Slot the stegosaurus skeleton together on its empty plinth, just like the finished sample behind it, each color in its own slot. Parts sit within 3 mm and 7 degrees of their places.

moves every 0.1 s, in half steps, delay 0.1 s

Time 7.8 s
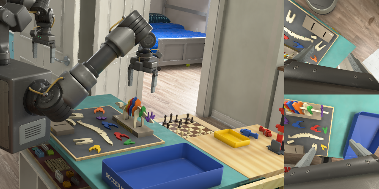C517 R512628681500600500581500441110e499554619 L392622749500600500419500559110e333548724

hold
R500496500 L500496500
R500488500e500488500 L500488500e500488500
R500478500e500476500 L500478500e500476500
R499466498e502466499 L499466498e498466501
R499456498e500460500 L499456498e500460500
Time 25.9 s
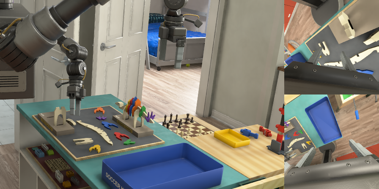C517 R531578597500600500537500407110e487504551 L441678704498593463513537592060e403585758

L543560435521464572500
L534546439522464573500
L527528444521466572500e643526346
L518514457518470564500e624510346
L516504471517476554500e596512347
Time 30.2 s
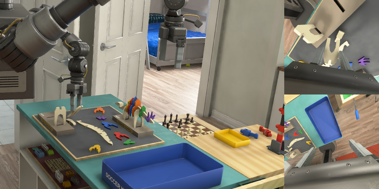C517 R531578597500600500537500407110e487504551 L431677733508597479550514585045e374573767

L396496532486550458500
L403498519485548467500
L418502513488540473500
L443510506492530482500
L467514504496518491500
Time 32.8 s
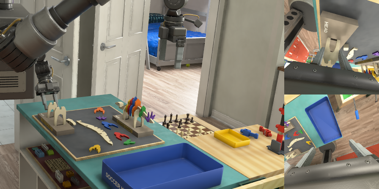C517 R531578597500600500537500407110e487504551 L405681739535576445584500554045e345575764

L496504506487500491500
L498506505490500493500
L498508505494500496500
L499510503
L499512503
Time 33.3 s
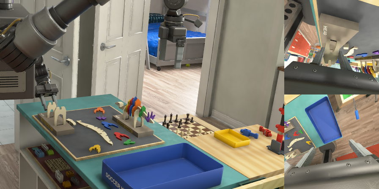C517 R531578597500600500537500407110e487504551 L404682741540567437585500553045e347578765

L499510503
L499508503
hold
L500504500
hold
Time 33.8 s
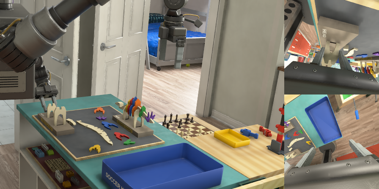C517 R531578596500600500537500407110e487504551 L404684741540567438584500553045e348578765

hold
L500500500500500500500
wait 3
L500500500500500500515
hold
hold
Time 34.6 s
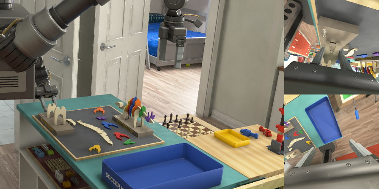C517 R531578597500600500537500407110e487504551 L404684741540567437584500553060e348578765

hold
L500500500
hold
hold
hold
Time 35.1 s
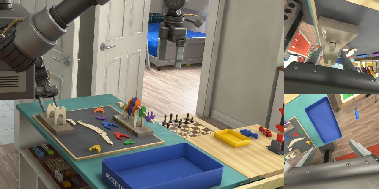C517 R531578597500600500537500407110e487504551 L404684741540567437585500553060e348578765

hold
hold
L498494501501500502500
L498484505502500505500
L504458509507504516500
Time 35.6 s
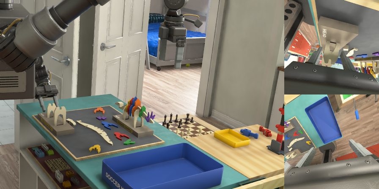C517 R531578597500600500537500407110e487504551 L404683741539568438584501554060e347577765

L515432509510506528489
L545430497519506537500
L577452481527502540500
L606488468533494529500
L621520461533486514500
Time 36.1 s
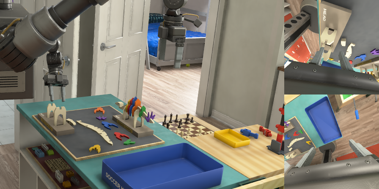C517 R531578597500600500537500407110e487504551 L418671739517586452583514555049e356572767

L622540454530484504500
L615548453529486502500
L612550452528490503500
L612550452526490508500
L606548457522490510500
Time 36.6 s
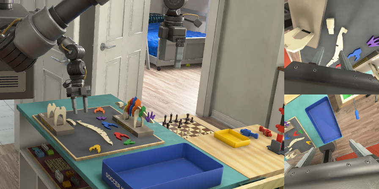C517 R531578597500600500537500407110e487504551 L448683728516596477575503566049e391580763

L595546464519492509500
L564540476514494507500
L540530486508496503500
L514518496
L504510498502500499500
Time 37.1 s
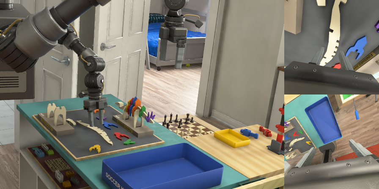C517 R531578597500600500537500407110e487504551 L463692722511599488572500570049e412586754

hold
hold
L500500500
hold
hold
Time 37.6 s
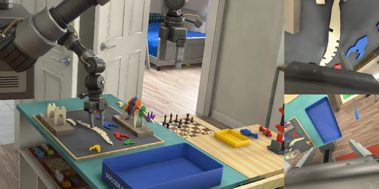C517 R531578597500600500537500407110e487504551 L463692721512599489572499569049e412587754

L501512502498500501500
L503524501
L503526501
L500520500
L500510500499500498500
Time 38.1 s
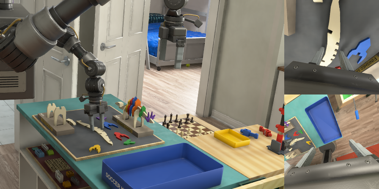C517 R531578597500600500537500407110e487504551 L464697722511599488572500569049e413590752

hold
hold
L499500498500500500474
hold
hold
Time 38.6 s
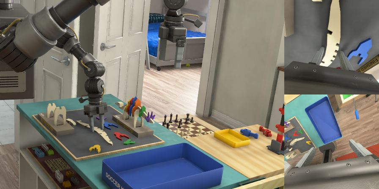C517 R531578597500600500537500407110e487504551 L464698722512599488572500569047e413590752

hold
hold
hold
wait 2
L498492501
L495480504501500497500
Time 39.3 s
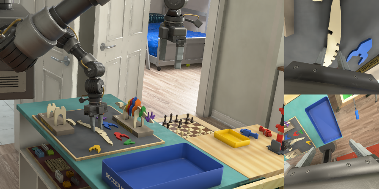C517 R531578597500600500537500407110e487504551 L464697722512599488572500569034e412590753

L482458514506500484500
L463436525513502470500
L442424537521504453500e359462561
L428424541527504444500
L432434533529502447500
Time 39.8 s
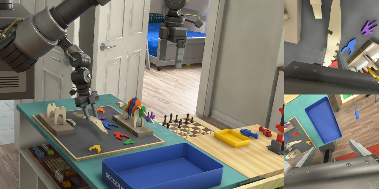C517 R531578597500600500537500407110e487504551 L453682729540592501569469566034e386583764

L443448524529502456500
L452456519527502462500e363524498
L453462517525500463500e377530490
L452468515522500466500e407534483
L452474515521498469500e439540481
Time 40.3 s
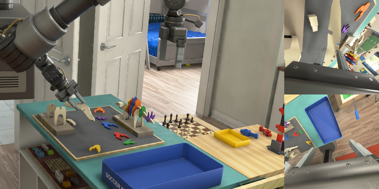C517 R531578597500600500537500407110e487504551 L440671733568571518553435554034e354588764

L451478513521498469500e453548479
L452478511523498468500e463558475
L452480502524498465500e472566471
L450484496523498463500
L448486493525496463500
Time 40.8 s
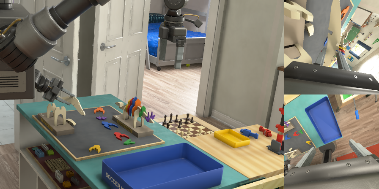C517 R531578597500600500537500407110e487504551 L428665734584545529531415542034e345600758

L453488488523496463500e455574452
L460490483522496466500e430568442
L461492482521498469500e421556437
L462492484519498469500e429550435
L465494485518498472500e441546437
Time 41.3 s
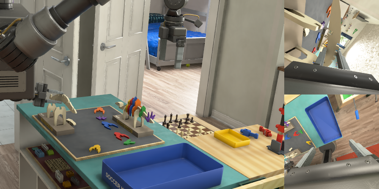C517 R531578597500600500537500407110e487504551 L417662731592513537504403525034e329616744

L472504486515496476500e455544439
L479512487511498480500e469540446
L490512492506498489500e482526464
L497508497e490512483
hold
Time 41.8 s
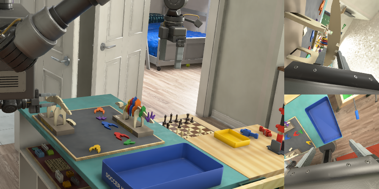C517 R531578597500600500537500407110e487504551 L412664729592497539489402517034e322624733

hold
hold
L500500500
L500506500
L502510499e494506492
L502512499e492506488
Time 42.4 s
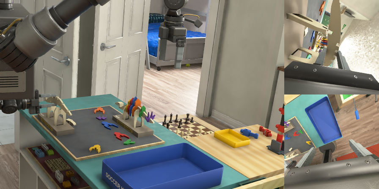C517 R531578597500600500537500407110e487504551 L413665729592497539490402517034e321624733

L500512500500502500500e492506488
L500510500
L500512500
L500512500
L500512500
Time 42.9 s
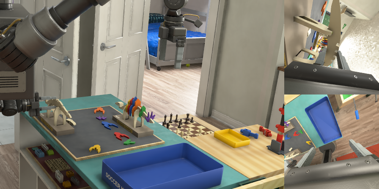C517 R531578597500600500537500407110e487504551 L413669729592497538490402517034e321626730

L500510500e493508485
L500510500e491508484
L499512498e493508485
L499510498e494506487
L500506500
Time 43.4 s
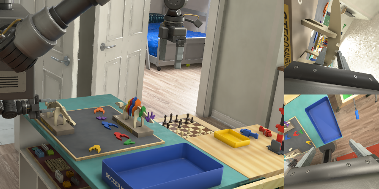C517 R531578597500600500537500407110e487504551 L413671729592497539489402517034e319627727

hold
L500502500
hold
hold
L500500500
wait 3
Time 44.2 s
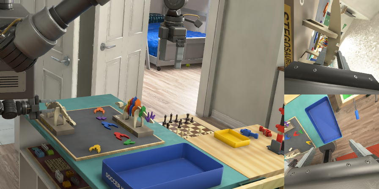C517 R531578597500600500537500407110e487504551 L413671729592497539490402517034e319627727

hold
hold
hold
hold
L500500500500500500515
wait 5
L495500498
L485498496e482494490
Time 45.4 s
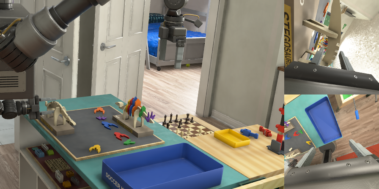C517 R531578597500600500537500407110e487504551 L413672729592497539490402517049e319627727

L466484493494498507500e460470494
L454462496489498514490e445438509
L466436517478498525500e452396550
L492426541468498536500e492366595
L530446557459500545500
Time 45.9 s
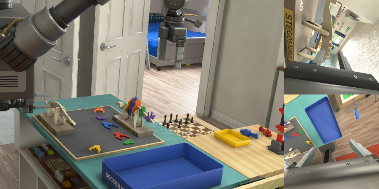C517 R530578596500600500537500407110e487504551 L405662730591514540502404528039e310607736

L557480562457502550500
L562508551462500548500
L553524535470498544500
L546530525475496542500
L533530516481496537500
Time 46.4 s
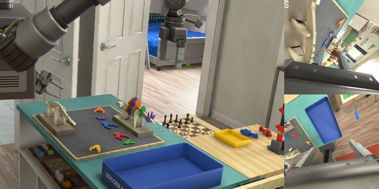C517 R531578597500600500537500407110e487504551 L418661742575560527538427557039e332579760

L522530505484496533500
L516532497485496531500
L515530495486494528500
L515530493486494528500e521560497
L513532490485494531500e543576498
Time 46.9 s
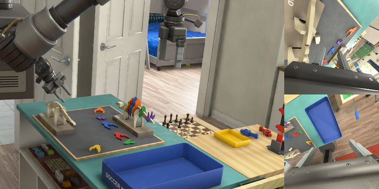C517 R531578597500600500537500407110e487504551 L424668743556580522551446567039e336584760

L512536488486494533500e565584497
L511538486485492535500e584582497
L510538484483492536500e597570496
L511546482479490542500e616562494
L512560477475486553500e639550492
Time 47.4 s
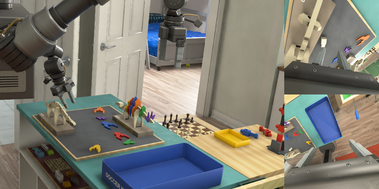C517 R531578597500600500537500407110e487504551 L428677741530595513558471576039e357602760

L511558480477488547500e627526491
L507546486484492533500e585506495
L499532492491496519500e545500497
L498516496e520498500
L497506499e505496502
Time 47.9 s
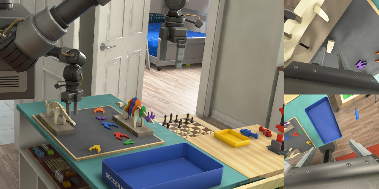C517 R531578597500600500537500407110e487504551 L430688738500600500556500583039e377605759

hold
hold
L499502498
L499512498
L499524498e504502498
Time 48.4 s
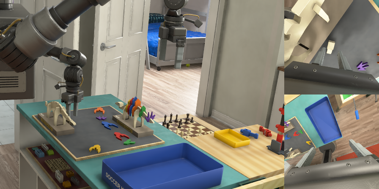C517 R531578597500600500537500407110e487504551 L430689738500600500556500583039e377605759

L500534500e506500499
L501534502e508498499
L500528500e506498499
L500516500e504498500
Le503498501
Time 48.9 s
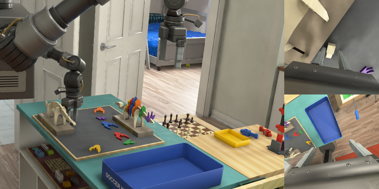C517 R531578597500600500537500407110e487504551 L430697738500600500556500583039e378605758

hold
hold
L499500498500500500471
hold
hold
